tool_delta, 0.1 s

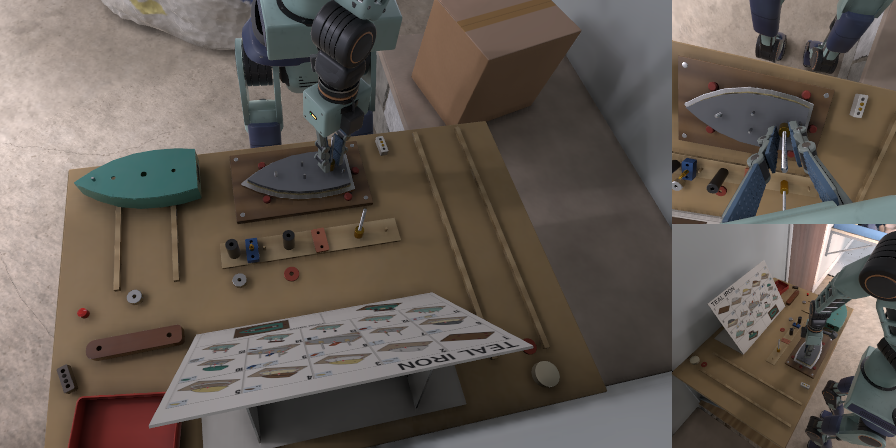R 40 677 489, 0 100 -1, 78 0 62, 19. Base. Camera 747, 7 89 46, 100 -7 0

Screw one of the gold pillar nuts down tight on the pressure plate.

R501500502500500500507
